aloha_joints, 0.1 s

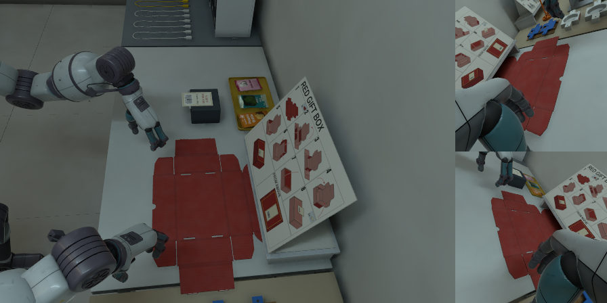R joints 57 52 -32 103 68 -74 -14, 704 -306 141, -4 -8 -100, 71 70 -9, 67, tips 22 14 153, 30 102 155, 6 102 155. L joints 50 19 -19 105 38 -93 -15, 707 122 109, -4 10 -99, -71 69 10, 68, tips 22 -14 153, 30 -102 155, 6 -102 154. Torso joints 491. Base. Camera 816 -627 953, 14 62 -77, 99 -13 8
[0.864, 0.330, -0.330, 1.838, 0.656, -1.628, -0.267, 0.57, 0.022, -0.014, 0.153, 0.030, -0.102, 0.155, 0.006, -0.102, 0.154, 0.998, 0.909, -0.561, 1.798, 1.189, -1.289, -0.250, 0.57, 0.022, 0.014, 0.153, 0.030, 0.102, 0.155, 0.006, 0.102, 0.155, 0.491, 0.000, 0.000, 0.000]

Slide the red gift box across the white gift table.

[0.960, 0.320, -0.371, 1.681, 0.776, -1.609, -0.464, 0.58, 0.022, -0.013, 0.153, 0.030, -0.101, 0.155, 0.006, -0.100, 0.154, 1.086, 0.810, -0.627, 1.648, 1.241, -1.327, -0.489, 0.58, 0.022, 0.013, 0.153, 0.030, 0.100, 0.155, 0.006, 0.100, 0.155, 0.491, 0.000, 0.000, 0.000]
